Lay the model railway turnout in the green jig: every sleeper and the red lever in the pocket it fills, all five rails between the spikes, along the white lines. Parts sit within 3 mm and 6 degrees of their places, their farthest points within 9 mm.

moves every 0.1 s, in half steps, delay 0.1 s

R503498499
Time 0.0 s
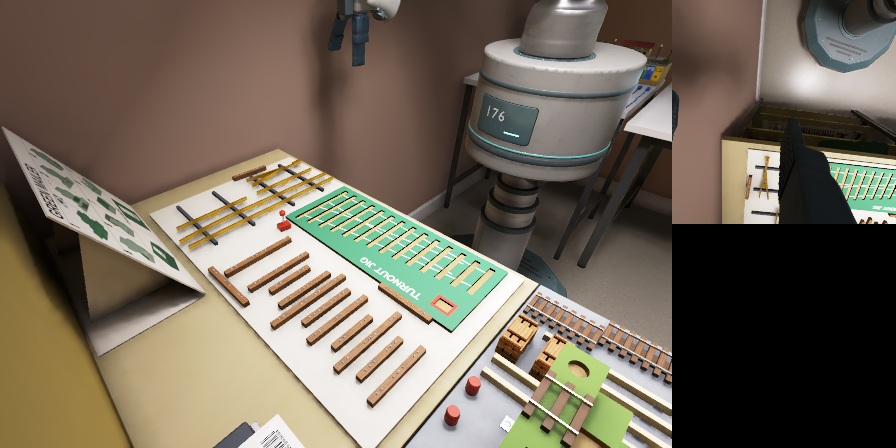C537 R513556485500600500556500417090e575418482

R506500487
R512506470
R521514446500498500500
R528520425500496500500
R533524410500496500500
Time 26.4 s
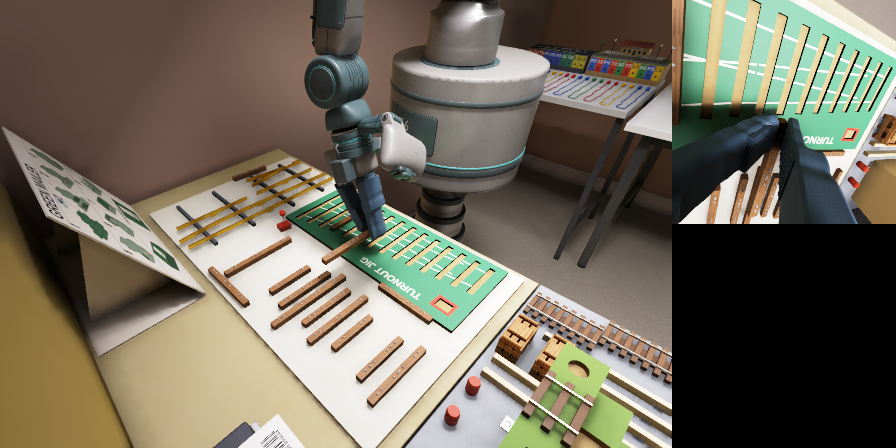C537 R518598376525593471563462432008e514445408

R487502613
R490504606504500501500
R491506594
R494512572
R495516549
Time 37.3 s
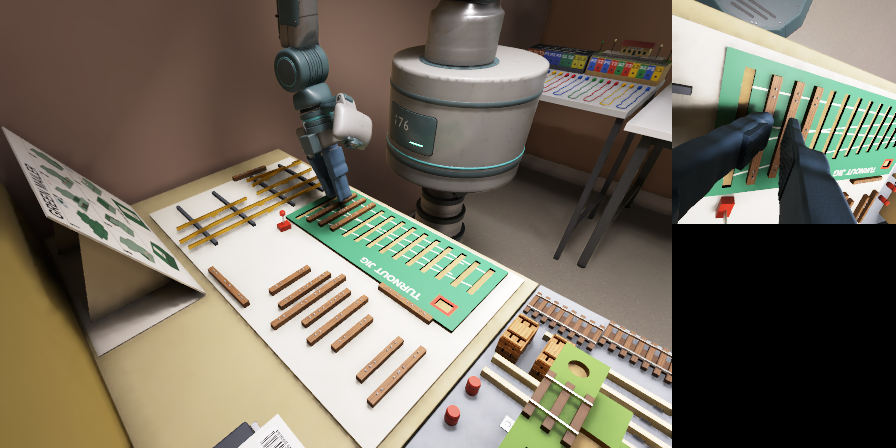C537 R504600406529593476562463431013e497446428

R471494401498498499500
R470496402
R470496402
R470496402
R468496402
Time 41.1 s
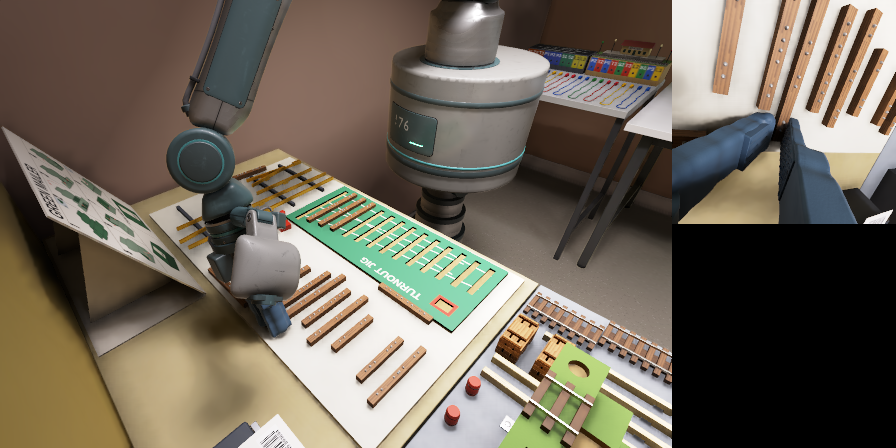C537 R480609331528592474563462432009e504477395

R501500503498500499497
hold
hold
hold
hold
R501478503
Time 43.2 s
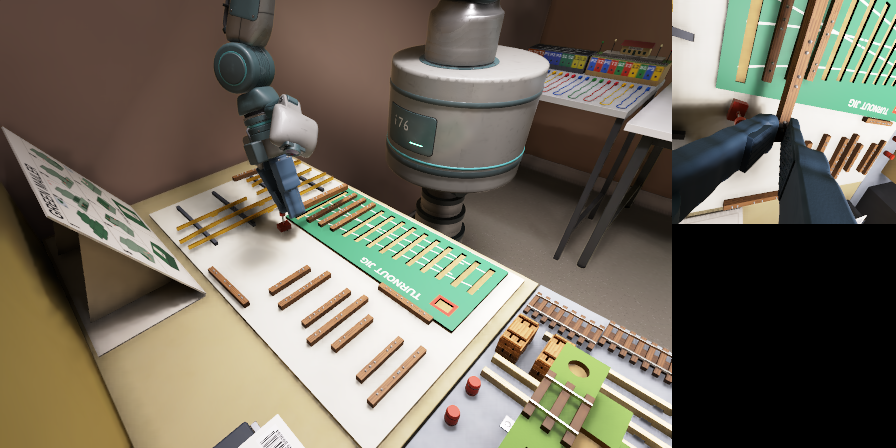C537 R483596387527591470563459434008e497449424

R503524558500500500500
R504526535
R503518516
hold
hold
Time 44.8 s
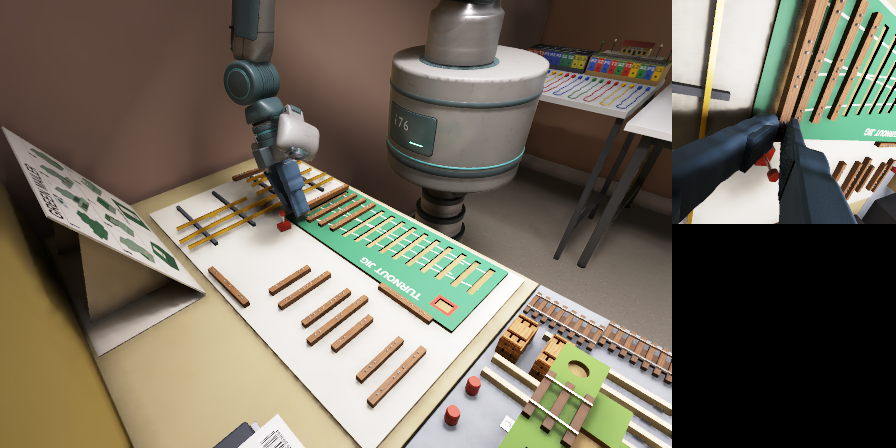C537 R483604397530590469562457435008e490455430

R501508503
R501502503
R501500503500502500500
R502502501
R502500501
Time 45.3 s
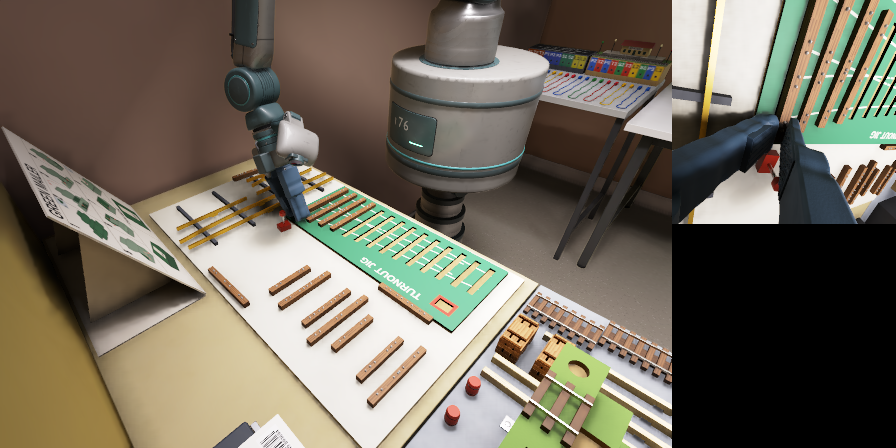C537 R483607397530590469562457434008e489457429

R504498501
R504498501
hold
hold
R502498501498500499505
hold
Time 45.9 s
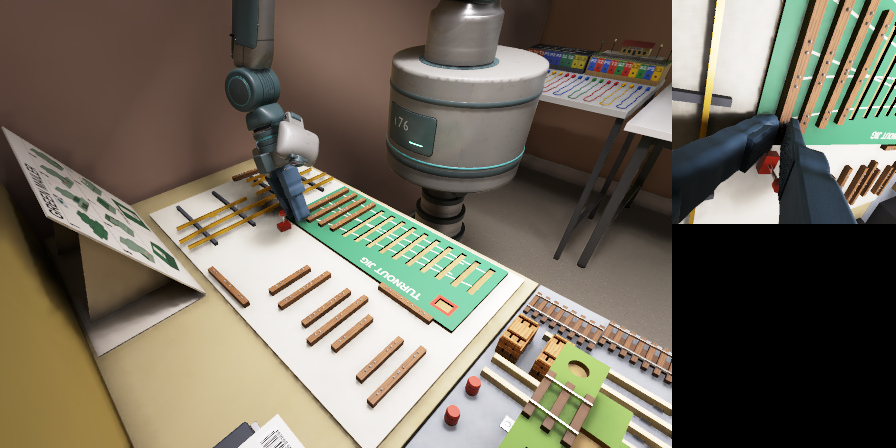C537 R484607397530590469562457434008e489457429

R502498501500500500500
hold
hold
hold
R502502501
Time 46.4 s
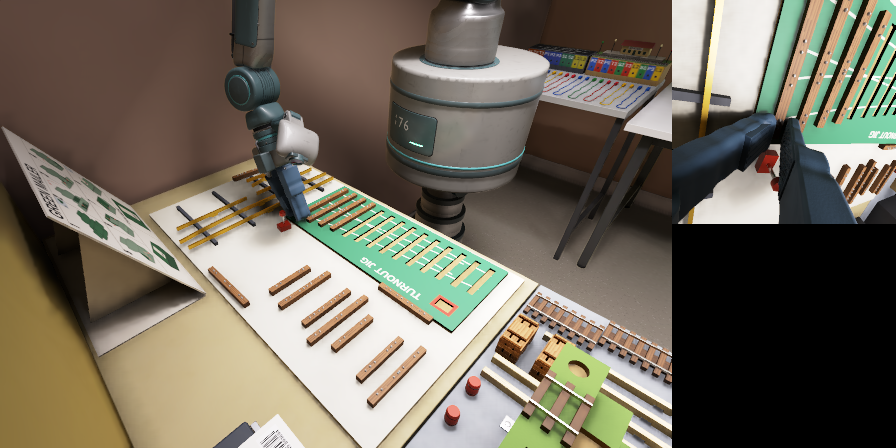C537 R484606397531590469562456434011e489457430

hold
hold
hold
R502502501500500500505
hold
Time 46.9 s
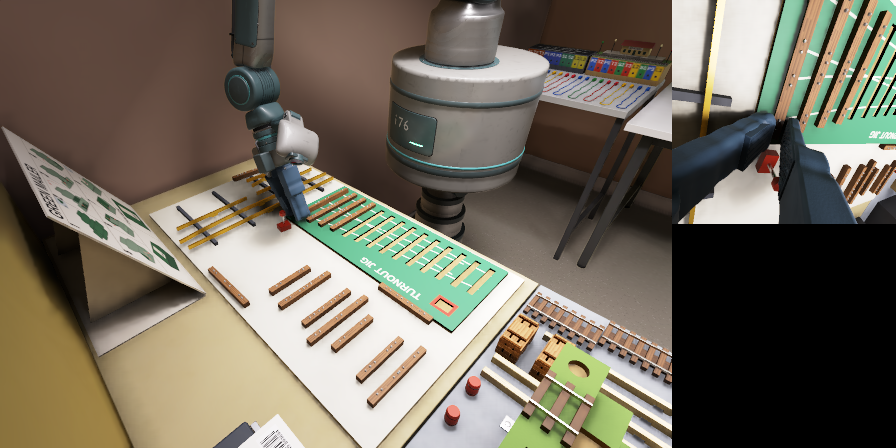C537 R484606397531590469562456434011e489457430

hold
hold
hold
hold
R502496501
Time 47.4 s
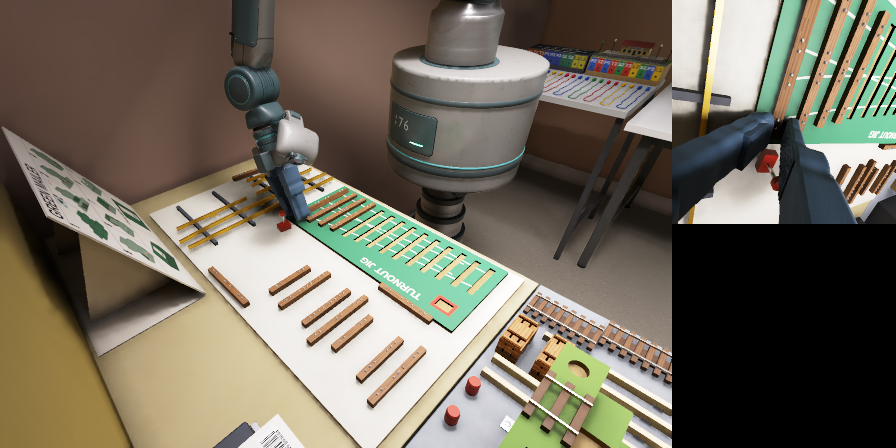C537 R484606397531590469562457434013e489457430

R502488501
R502482501500500500500
R502480501502500501500
R508486509512498502500
R514492517522496503500
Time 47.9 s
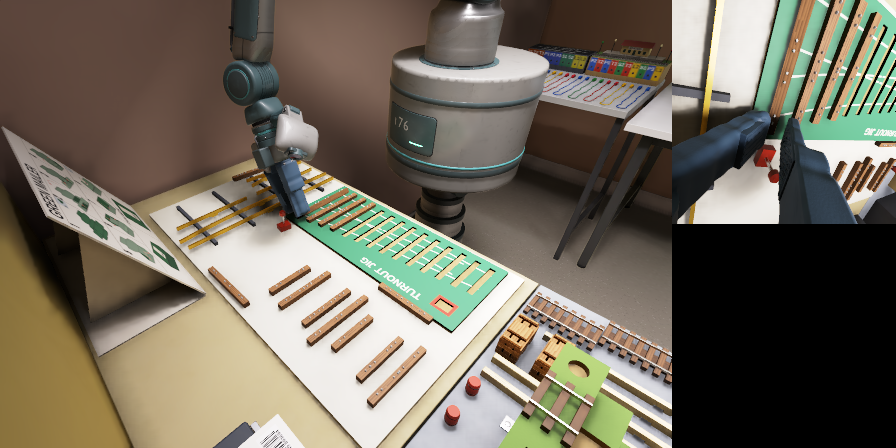C537 R484603397530590470562457434016e490454430

R514494521529496503500
R516496522530494503500
R514496523530494505500
R514496523530494505500
R514494523530496505500
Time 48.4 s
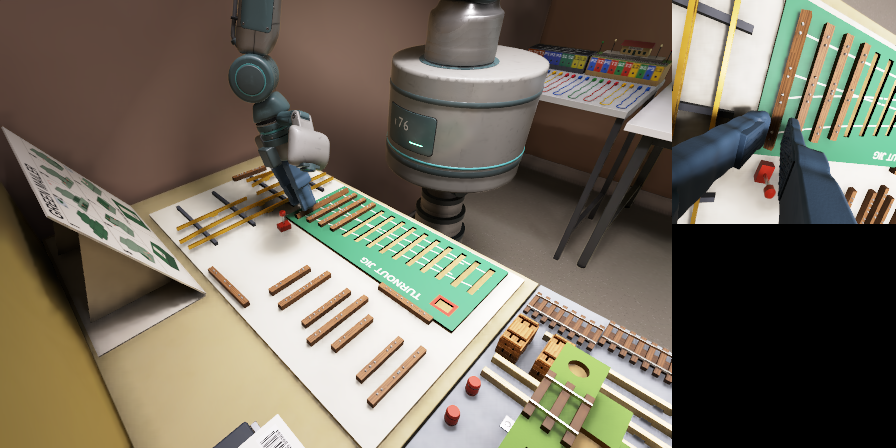C537 R487602402528596492566475429016e496451424

R514496521530496505500
R510502514520498504500
R505508506
R501508503
R502504501
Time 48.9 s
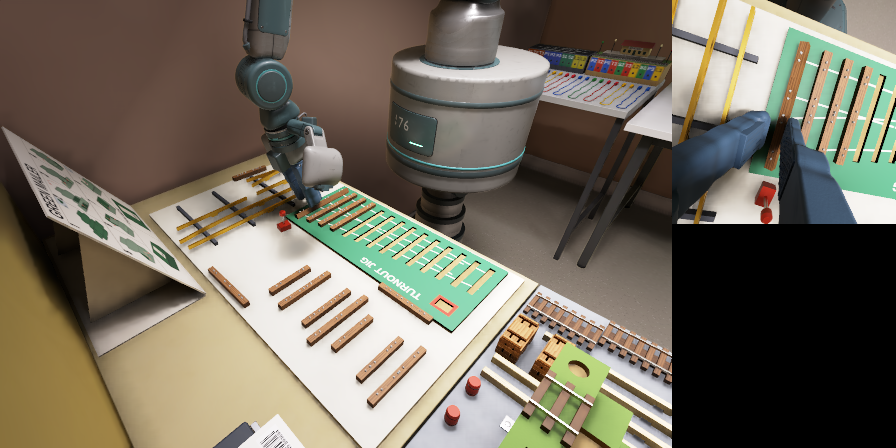C537 R489603406525596511568491427016e499451418

R503504499
hold
R503504499
hold
R503500499
R503494499
R503482499
R504474499
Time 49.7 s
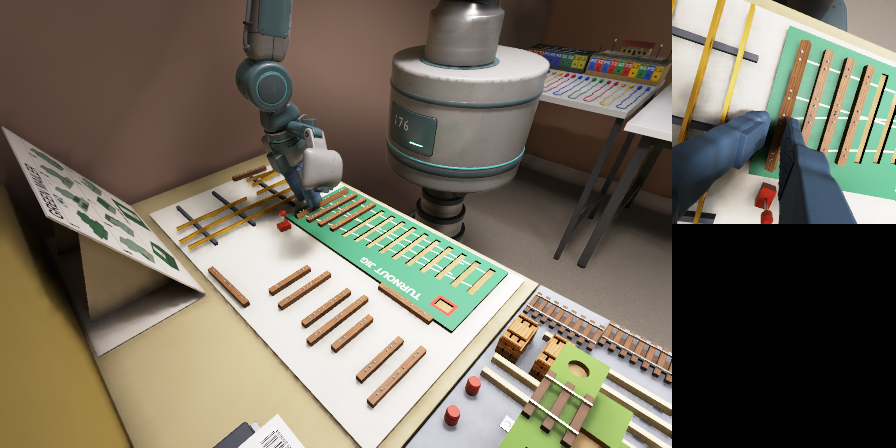C537 R489603406525596511568491427016e499451418

R504480501
hold
R500498500
hold
R502498501499500497494
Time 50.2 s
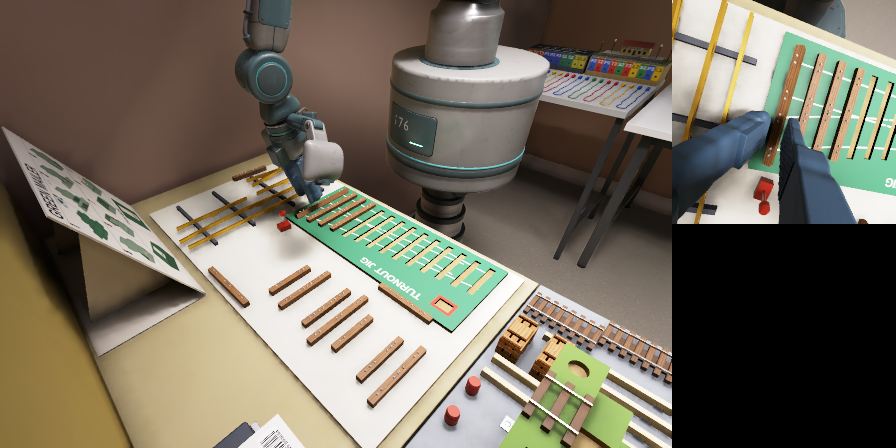C537 R489600406525596511568491427016e501449419

R499498502489500488500
R497500503477500478500
R494500506470500474500
R494500505470500474500
R497500503471500472500
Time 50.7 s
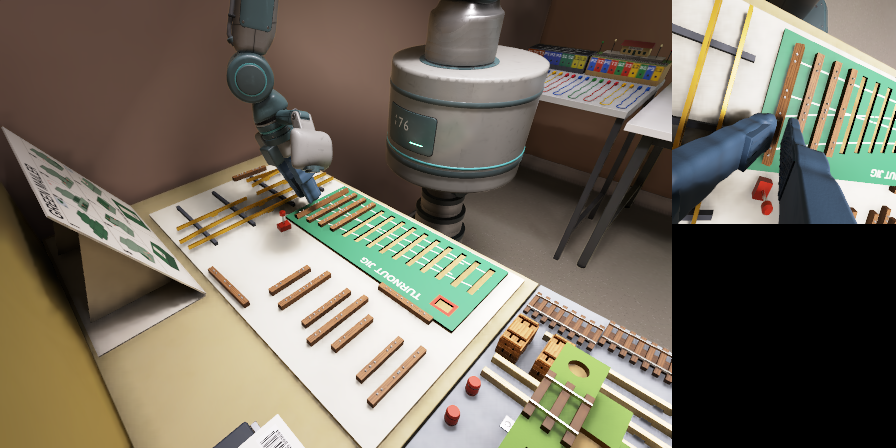C537 R489600406537593499566473430010e495452425

R497500503472500475500
R497500503482500484500
hold
R504498499
hold
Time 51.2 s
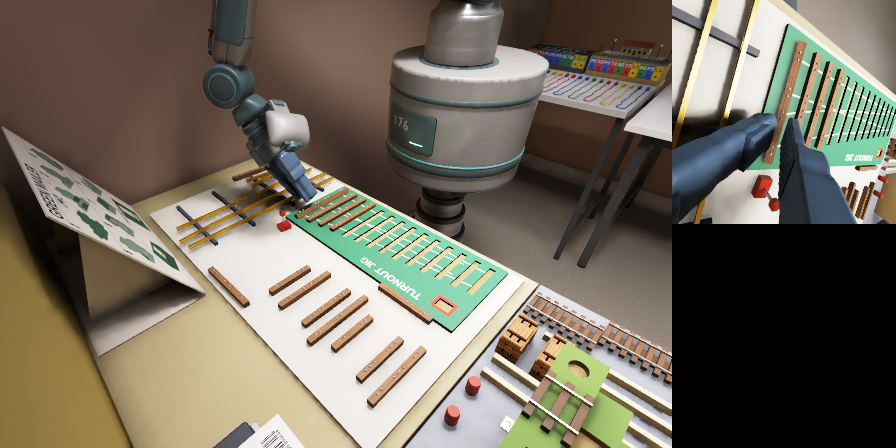C537 R487601407552584483559450437010e487458432

hold
hold
R504506501
R503512503502500501500
R503512503
R502508501
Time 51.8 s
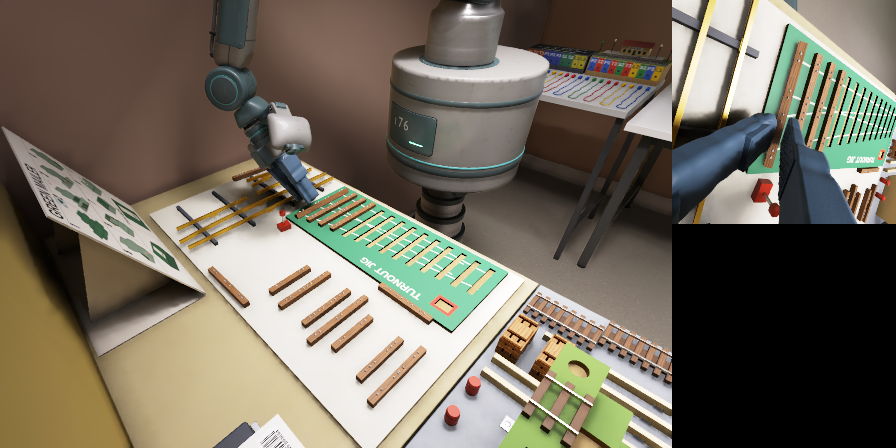C537 R488602407552584484559451436010e486459432

R504506499
R505504497
R505500497
R503498497
R506498495
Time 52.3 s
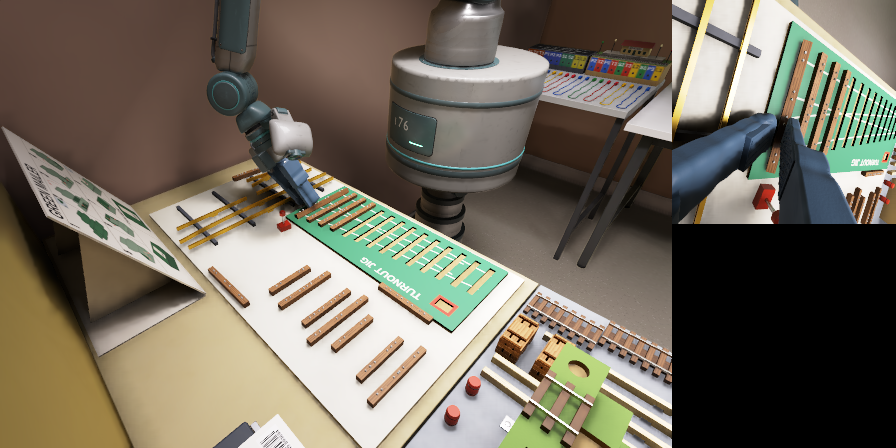C537 R488604407552584484559451436010e486461431

R506496495
R506498495
R505498497
R505500497
hold
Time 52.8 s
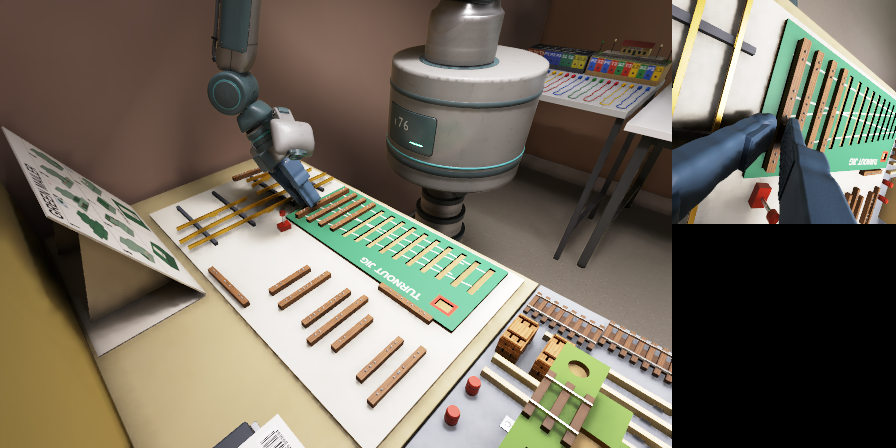C537 R489603406552584484559451436010e486460431

R504500499
R508500502
R510500507
R515500511
R517500512
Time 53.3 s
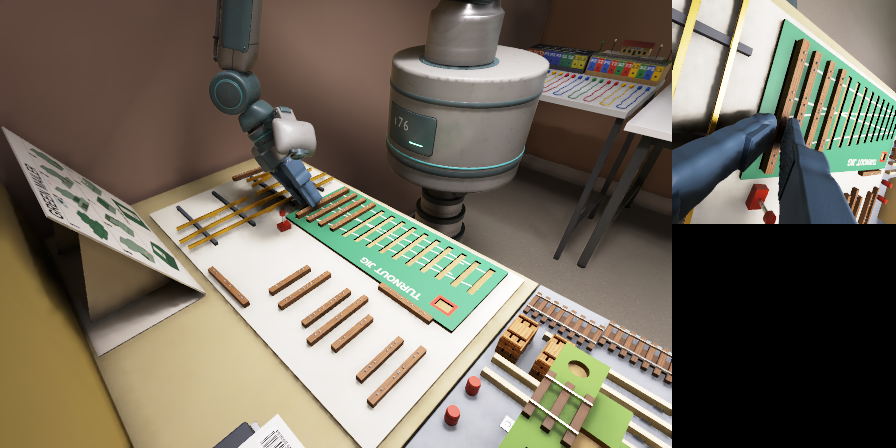C537 R490603406552584484559451436010e487460431

R520500515
R519500514
R519500514
R515500511
R510500507
